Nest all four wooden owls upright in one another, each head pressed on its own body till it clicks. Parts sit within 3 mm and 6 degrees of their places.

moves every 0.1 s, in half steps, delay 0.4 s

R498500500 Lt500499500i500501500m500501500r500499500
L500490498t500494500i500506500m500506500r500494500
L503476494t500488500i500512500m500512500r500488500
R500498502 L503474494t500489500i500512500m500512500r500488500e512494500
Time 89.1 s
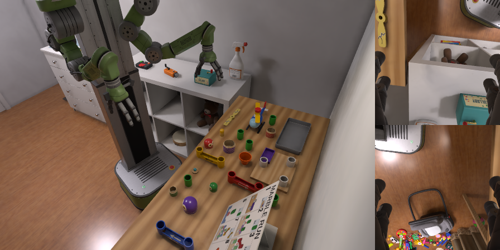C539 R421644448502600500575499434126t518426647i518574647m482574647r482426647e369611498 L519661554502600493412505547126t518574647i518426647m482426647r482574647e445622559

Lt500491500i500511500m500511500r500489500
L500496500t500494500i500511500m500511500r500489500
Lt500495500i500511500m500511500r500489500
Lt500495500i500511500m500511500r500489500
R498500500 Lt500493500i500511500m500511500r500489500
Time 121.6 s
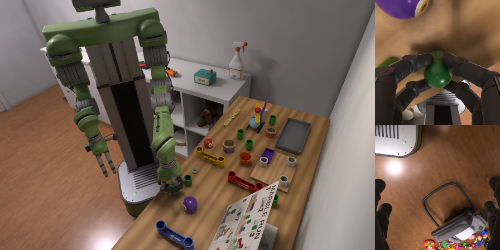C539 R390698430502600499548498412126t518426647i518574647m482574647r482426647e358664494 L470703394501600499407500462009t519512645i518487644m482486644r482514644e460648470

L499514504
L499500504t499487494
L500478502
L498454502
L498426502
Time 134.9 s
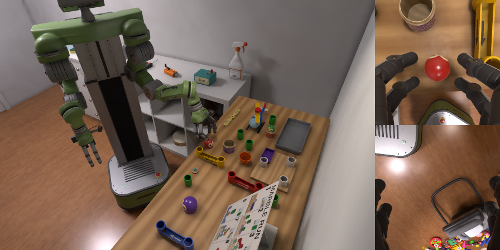C539 R368698446502600500548499412126t518426647i518574647m482574647r482426647e335664510 L512699464532592475439500421049t519532647i518467647m482467647r482532647e440665531

L498518502
hold
hold
Lt500497500i500503500m500503500r500497500
L500500500t500495500i500505500m500505500r500495500
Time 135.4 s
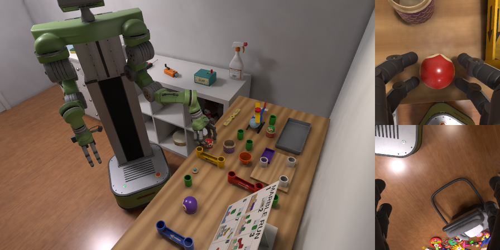C539 R368698446502600500548499412126t518426647i518574647m482574647r482426647e335664510 L512707464532592475439500421049t519532647i518467647m482467647r482532647e439668532

Lt500495500i500505500m500505500r500495500
Lt500495500i500506500m500505500r500495500
Lt500495500i500506500m500505500r500495500
Lt500493498i500510497m500510497r500490497
Lt500498500i500502500m500502500r500498500
Lt500496499i500506499m500506499r500494499
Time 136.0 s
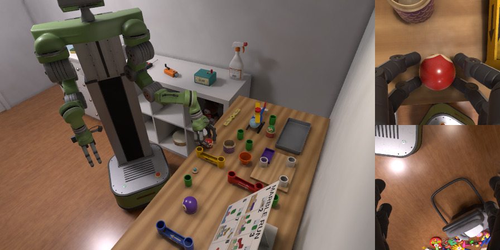C539 R368698446502600500548499412126t518426647i518574647m482574647r482426647e335664510 L512707464532591475439500421037t519526647i518473647m482473647r482527647e439669532

Lt500493498i500511497m500511497r500489497
hold
Lt500495499i500508498m500508498r500492498
Lt500496499i500505498m500506498r500494498
Lt500497499i500504499m500505499r500495499
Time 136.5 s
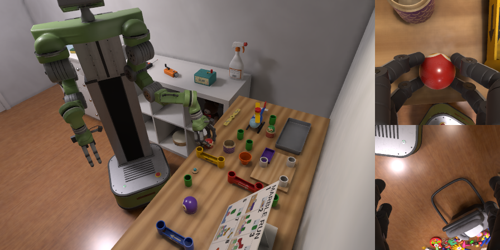C539 R368698446502600500548499412126t518426647i518574647m482574647r482426647e335664510 L512707464532591475439500421030t519523646i518477647m482476647r482524647e439669532

Lt500498499i500503499m500504499r500495499
Lm500503499r500496499
L498496502t500497499i500504499m500504499r500495498e498488502
L498482502502500502500t500496499i500506499m500506499r500493498e503482496
L500464502t500495499i500508498m500508498r500491498e509482491
L500440502502500502500t500494499i500509498m500509498r500491498e516488484
L500418502i500508498e521488479
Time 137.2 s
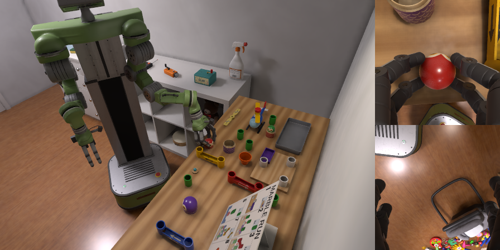C539 R368698446502600500548499412126t518426647i518574647m482574647r482426647e335664510 L512707464532591475439500421031t519523646i518477646m482476646r482524646e439668532

Re500498500 L500402500t499496499i500507498m500507498r500493498e526488474
L502396500t499497499i500505499m500505499r500495499e530478472
L516398504500498500500t500498499i500503499m500504499r500496499e539470469
L535408509500496500500t500499499i500502499m500502499r500497499e545460468
L564442516500492502500r500498499e553466471
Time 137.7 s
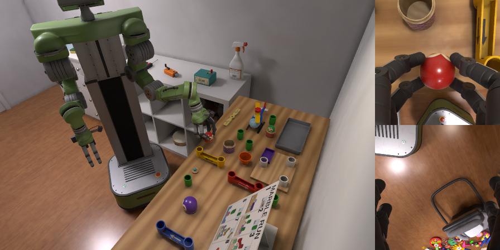C539 R368698446502600500548499412126t518426647i518574647m482574647r482426647e335663510 L512690464531592476439500421030t519522646i518477646m482476646r482524646e443664528

L590474519500488502500t500498500i500504499m500504499r500496499e560476477
L602496521500488500500t500495499i500508498m500508498r500491498e561480481
L604498523500488498500t500491498i500512497m500513497r500487497
L604500523500488498500t500492498i500511497m500512497
L604500523500488498500t500494498i500509497m500509497r500490497
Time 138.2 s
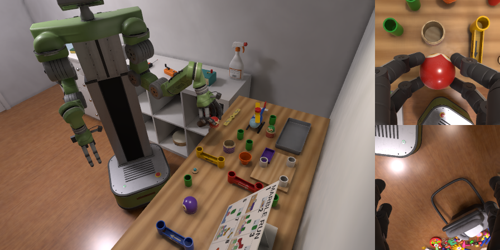C539 R368698445502600500548499412126t518426647i518574647m482574647r482426647e335663510 L525672466531592478443499418031t519523646i518476646m482475646r482524646e455656521

L602500521500488498500t499496499i500506499m500506498r500493498
L604500521499486496500t499498499i500504499m500504499r500495498
L604500521499486496500t499499500i500503500m500503500r500497499
L602500523500488498500i500502500m500503500
L596500520500488498500i500503499m500504499e566470494
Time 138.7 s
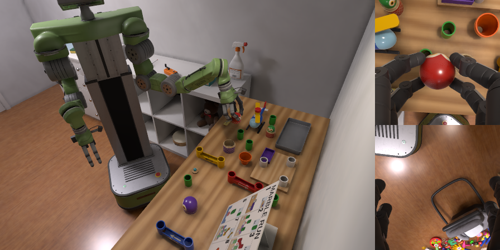C539 R368698446502600500548499412126t518426647i518574647m482574647r482426647e335663510 L555672472532593482453500412030t519522646i518477646m482476646r482523646e472650517

L588500519499490496500t500498499e559472495
L568500516499492496500i500503499m500503499r500498499e543476498
L545498511499494496500t500499500i500502500e529480498
L521498505t500498499i500503499m500504499r500496499e512492498
Lt500495498i500507498m500507498r500492498e502500498
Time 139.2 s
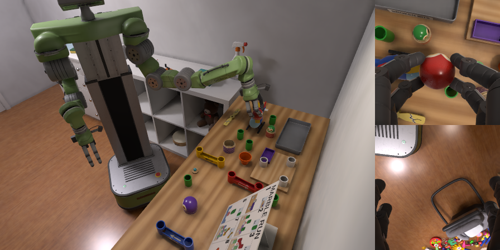C539 R369698446502600500548499412126t518426647i518574647m482574647r482426647e335663510 L578673477534593485462500408031t518523647i518477646m482475647r482524646e490641515

L498498500500500498500
Lt500495499m500508498
L500500500t500495499i500509498m500509498r500491498
L516502498
L533506499
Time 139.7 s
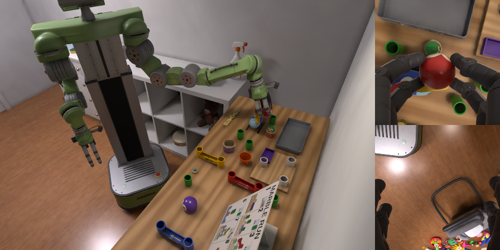C539 R368698446502600500548499412126t518426647i518574647m482574647r482426647e335663510 L584673479536592486464500407030t519522646i518477646m482476646r482524646e494638515

L539520498i500507498m500507498r500492498
L537532497t500496499i500505498m500506498r500493498
L527538498t500497500i500504499m500505499r500494499
L516538500r500495499
L506540503m500505499
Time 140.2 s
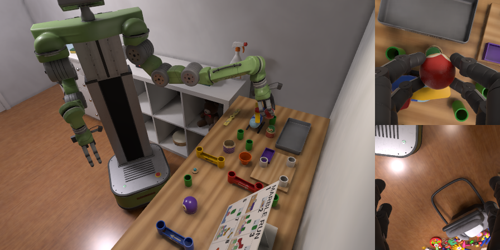C539 R369698446502600500548499412126t518426647i518574647m482574647r482426647e335663510 L591676478535593486464500407029t519523646i518477646m482476646r482524646e498634514

L500538502t499498499i500503499m500504499r500496499
L498540502t499499499m500503499r500497499
L498540502i500502499m500502499r500498499
L496542501i500501500
L496538501t500496499i500505499m500505499r500494499
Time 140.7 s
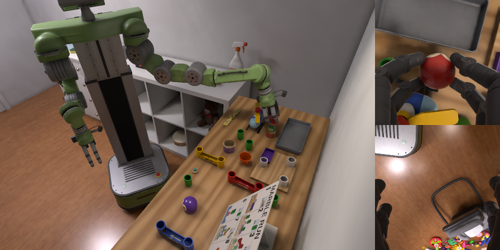C539 R368698446502600500548499412126t518426647i518574647m482574647r482426647e335663511 L595686478536592486464500407030t519523647i518477646m482476646r482524646e501636514

L496532501t500490497i500513496m500514496r500486496
L498522500t500484494i500523491m500524491r500476491
L498520500t500482494i500526490m500527490r500474490
L498518502t500484494i500524491m500524490r500476490
L496522501t500485495i500522492m500523492r500477492
